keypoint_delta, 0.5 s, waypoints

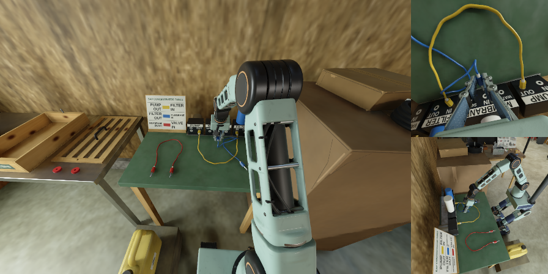R 78 549 633, 2 95 31, -100 0 6, 17. Base. Head 3 41. Camera 615, 0 65 76, 100 0 0

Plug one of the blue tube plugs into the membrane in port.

R499507510482499500516499498 B500500500 E499500
